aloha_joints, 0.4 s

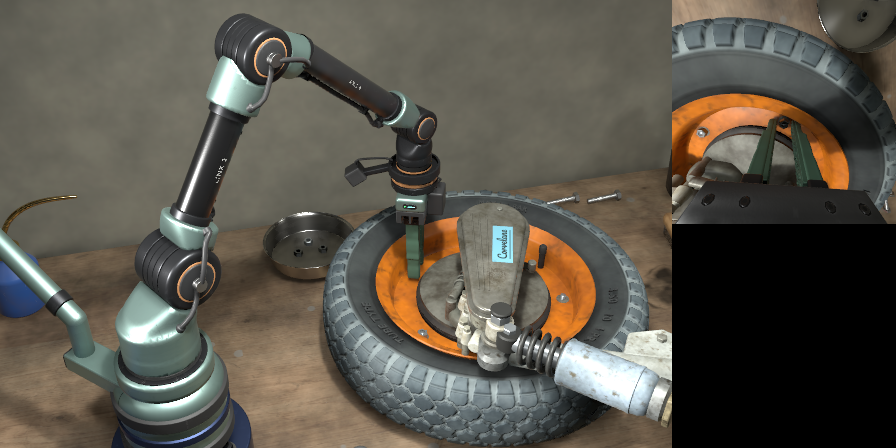R joints 14 26 107 47 54, 402 -98 94, 0 0 -100, 92 38 0, 21. Camera -546 -686 971, 64 49 -58, 58 -82 -6
[0.240, 0.458, 1.865, 0.814, 0.939, 0.26]

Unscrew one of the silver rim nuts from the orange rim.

[0.240, 0.452, 1.874, 0.811, 1.683, 0.24]
